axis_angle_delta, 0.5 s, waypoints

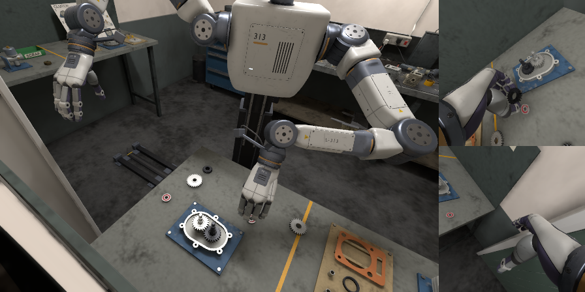R 390 -489 270, 0 0 -100, 100 0 0, 96, tips 15 -12 123, 21 106 124, 4 106 125, -13 107 122, -28 104 102. L 497 0 95, 0 0 -100, -96 28 0, 36, tips 15 -22 124, 21 -73 126, 4 -72 125, -12 -66 122, -28 -67 109. Base. Camera 843 -54 607, -74 -9 -66, -18 98 7

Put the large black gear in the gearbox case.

right position: -0.1 0.0 0.0; rotation: 0.73 -0.68 0.03 0.1
left position: 6.6 -8.3 2.0; rotation: 0.00 0.00 1.00 0.5; gripper: 2.1; thumb: 0.1 -1.3 -0.3; index: -0.1 0.8 -0.2; middle: 0.0 0.5 -0.1; little: 0.0 0.0 0.0
base: 0.0 0.0 0.0
